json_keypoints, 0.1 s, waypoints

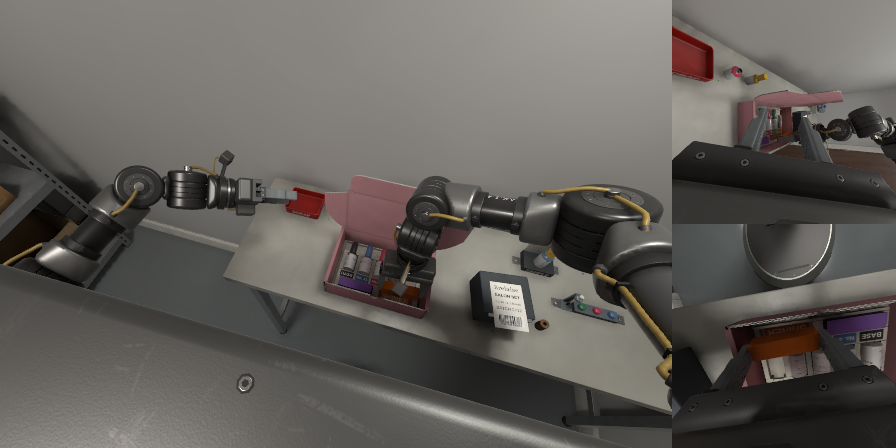R 416 -67 78, -16 -2 -99, -4 100 -2, 89. L 499 238 238, 45 -79 -42, -25 -56 79, 44. Base. Head 15 58. Camera 118 20 795, 52 14 -84, 26 -97 0
{"right": {"points": [434.5, -64.2, 196.7, 417.9, -121.7, 79.2, 413.9, -12.6, 77.1]}, "left": {"points": [445.2, 332.5, 288.5, 491.5, 220.1, 263.5, 507.5, 255.8, 213.3]}, "base": [0.0, 0.0, 0.000], "head": [0.262, 1.005]}

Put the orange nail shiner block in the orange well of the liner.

{"right": {"points": [435.0, -59.4, 180.8, 414.7, -117.7, 65.1, 414.5, -11.6, 60.3]}, "left": {"points": [444.8, 331.2, 288.7, 491.1, 218.7, 263.6, 507.1, 254.5, 213.5]}, "base": [-0.4, 0.0, -0.001], "head": [0.278, 0.999]}
